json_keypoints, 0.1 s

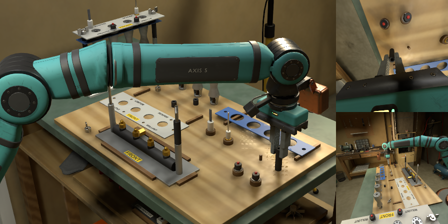R 883 -272 920, 0 0 -100, -23 97 0, 15. Camera 218 -1101 1608, 37 79 -48, 89 -44 -5
{"arm": {"points": [883.3, -271.5, 1040.2, 887.1, -288.5, 920.2, 878.9, -254.5, 920.2]}}

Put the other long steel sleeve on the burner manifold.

{"arm": {"points": [883.6, -271.4, 1050.4, 885.9, -281.3, 930.4, 881.2, -261.9, 930.4]}}
